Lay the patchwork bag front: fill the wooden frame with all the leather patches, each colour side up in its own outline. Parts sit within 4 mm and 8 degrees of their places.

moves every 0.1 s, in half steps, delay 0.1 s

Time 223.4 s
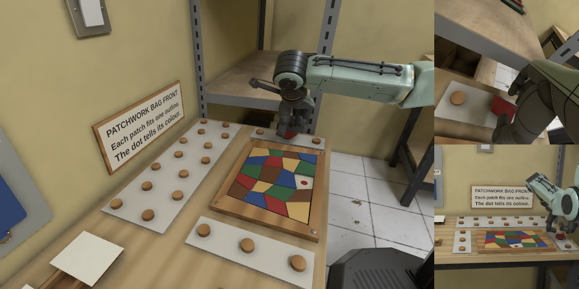C532 R556592417495600506563498578025t522525629i522587631m508552590r487548580e626535363

R500510497501502498500
R500514497
R498514499
R500510500
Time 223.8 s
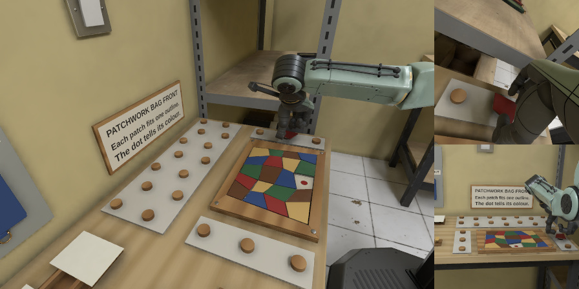C532 R556595417496600507563497577025t522525629i522587631m508552590r487548580e625535363

R500506500
R500504500t500503500i500496499
Rt500505500i500494499
hold
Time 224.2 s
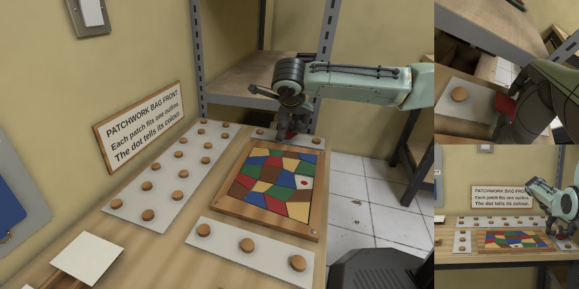C532 R556596417496600507563497577021t522528629i523584630m508552590r487548580e625535363

Rt500503500i500496500
Rt500500499i500498499m500500499
Rt501503498i501496498m500500497r500500497
Rt501506498i501493497m500499496r500500496
Rm500500496
